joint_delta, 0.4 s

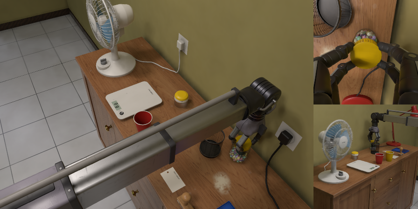R joints 89 214 215 0 -90 0, 67 -910 95, 0 -1 -100, 1 -100 1, 38, tips 20 -26 145, 18 27 145, -18 27 145, -18 -26 145. Torso joints 810. Camera -251 -362 868, 59 -35 -73, -50 -87 0

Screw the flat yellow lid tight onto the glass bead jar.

R500500500501501500485t499531486i500455476m500455476r500544477 T496
